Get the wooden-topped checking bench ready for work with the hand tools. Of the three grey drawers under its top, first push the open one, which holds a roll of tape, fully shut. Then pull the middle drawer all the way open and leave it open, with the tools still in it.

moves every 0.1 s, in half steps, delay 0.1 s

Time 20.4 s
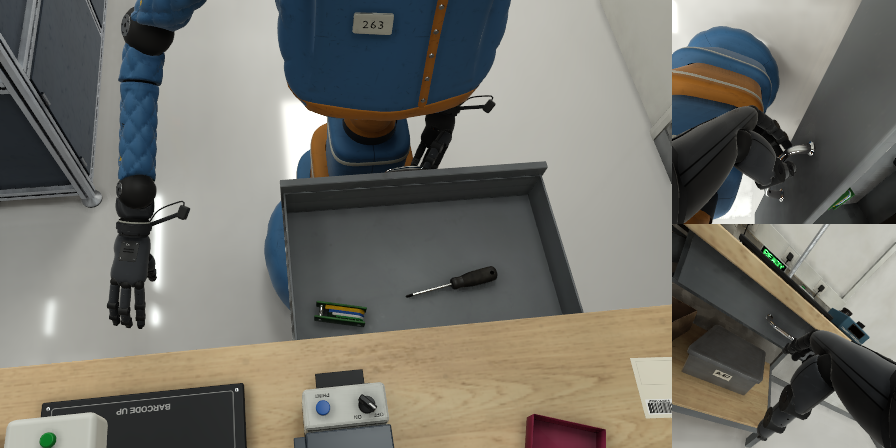C562 R417788356498594466492466406096t517487622i529606623m506607624r482607621e421710460 L565787438458514410494401487031t517478623i526430625m506430624r485430621e599701529

L541506541t500517500i502482500m500483500r498481500
L543506545t500514501i502483500m500485501r498482500
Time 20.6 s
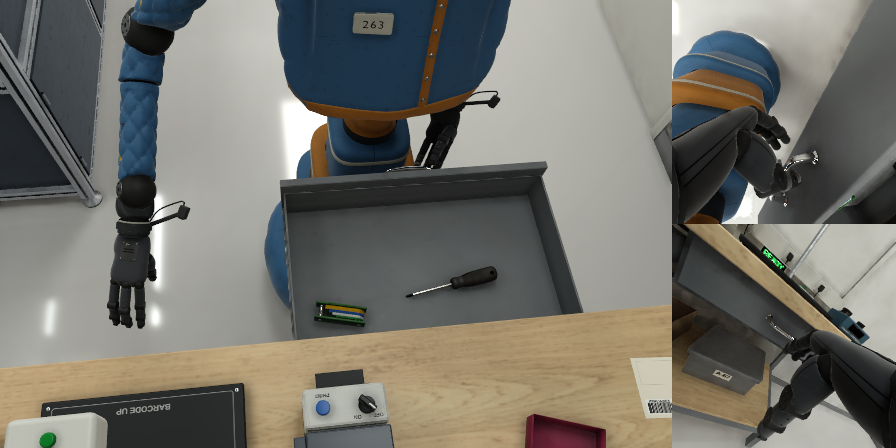C562 R417788356498594466492466406096t517487622i529606623m506607624r482607621e421710460 L569788442458514410494401487054t517489623i527418625m506419624r484419621e605699529

L543504545i501491500r499489500
L537504539m500495500
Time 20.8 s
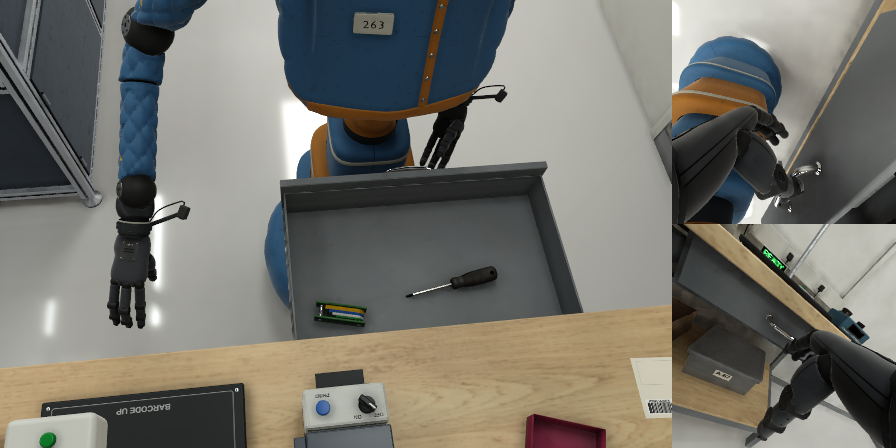C562 R417788356498594466492466406096t517487622i529606623m506607624r482607621e421710460 L574789448458514410494401487071t517497624i528409625m506410625r483409621e610697530

L527504529t500501500
L515502516
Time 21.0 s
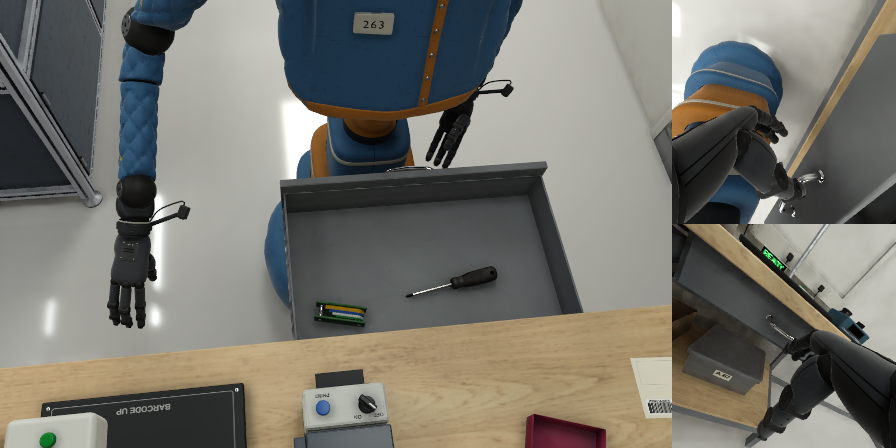C562 R417788356498594466492466406096t517487622i529606623m506607624r482607621e421710460 L577789451458514410495401487073t517498624i528409625m506409625r483408621e614696530

L506500506
hold
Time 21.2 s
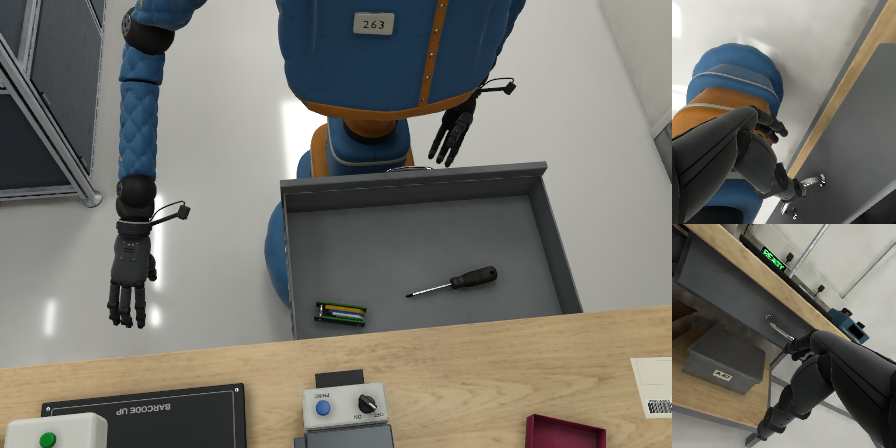C562 R417788356498594466492466406096t517487622i529606623m506607624r482607621e421710460 L578789452458514410494401487072t517498624i528409625m506409625r483408621e615695530

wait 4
L500500498
hold
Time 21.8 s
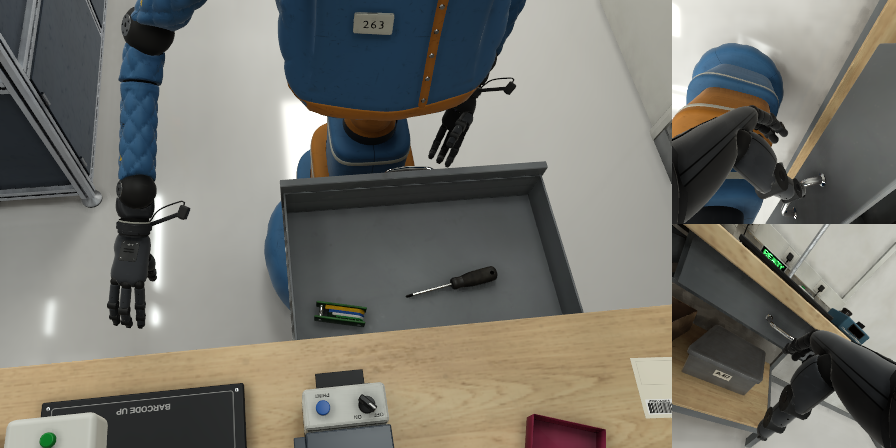C562 R417788356498594466492466406096t517487622i529606623m506607624r482607621e421710460 L577789451458514410494401487072t517498624i528409625m506409625r483408621e615695530

hold
hold
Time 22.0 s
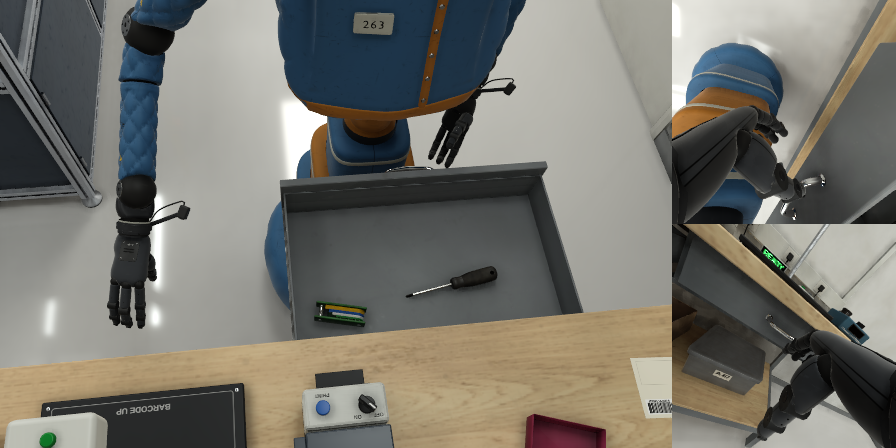C562 R417788356498594466492466406096t517487622i529606623m506607624r482607621e421710460 L577789451458514410494401487072t517498624i528409625m506409625r483408621e615696530

hold
hold
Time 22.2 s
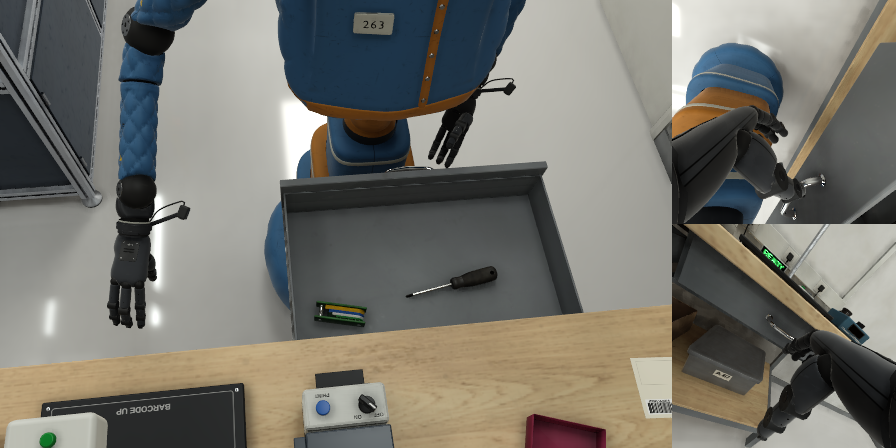C562 R417788356498594466492466406096t517487622i529606623m506607624r482607621e421710460 L577789451458514410494401487072t517498624i528409625m506409625r483408621e615696530

hold
hold
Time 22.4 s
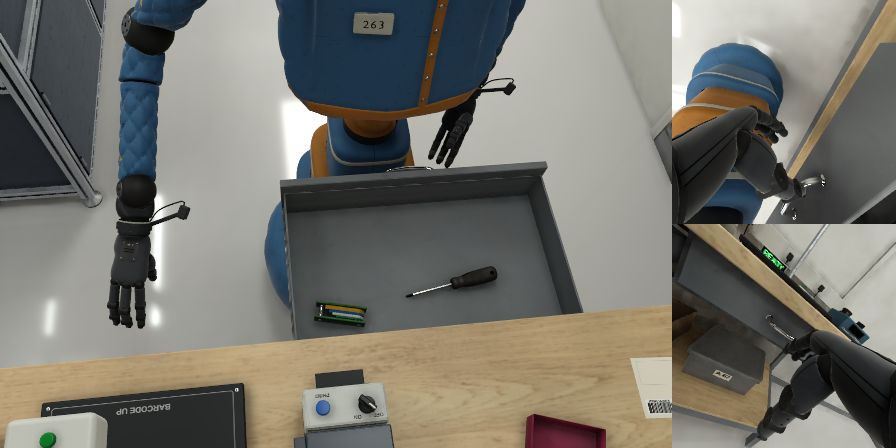C562 R417788356498594466492466406096t517487622i529606623m506607624r482607621e421710460 L577789451458514410494401487072t517498624i528409625m506409625r483408621e615696530

hold
hold
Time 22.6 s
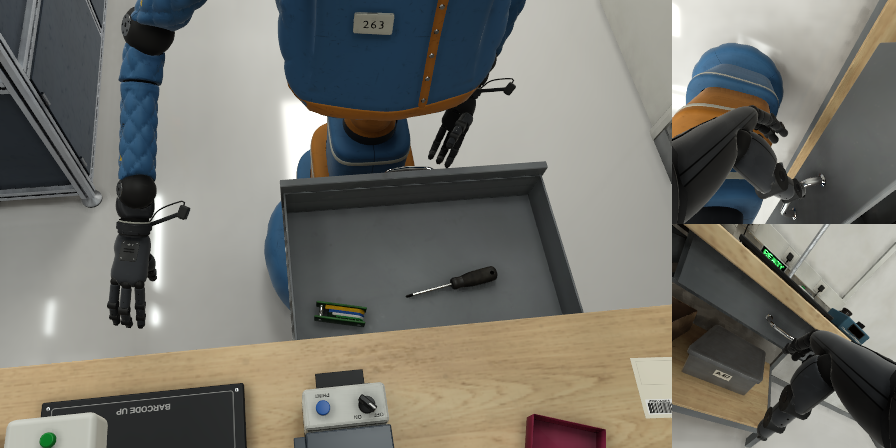C562 R417788356498594466492466406096t517487622i529606623m506607624r482607621e421710460 L577789451458514410494401487072t517498624i528409625m506409625r483408621e615696530

done
